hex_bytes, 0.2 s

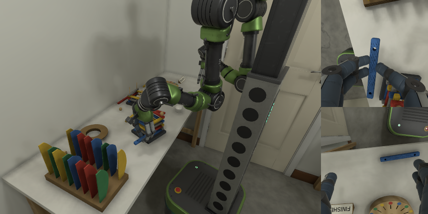R 342 478 1285, 0 100 1, -45 1 -89, 126, tips 0 -75 145, 12 74 147, -12 74 147. L -48 475 584, 0 100 -1, -76 1 65, 8, tips 0 10 144, 12 -15 146, -12 -15 146. Base. Camera 1381, 3 50 87, 100 -5 0

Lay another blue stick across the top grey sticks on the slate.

8008008008008008000008008008008008008008008008006B1A0C6FA8058049F1FFF800800800800800800800800800800800800
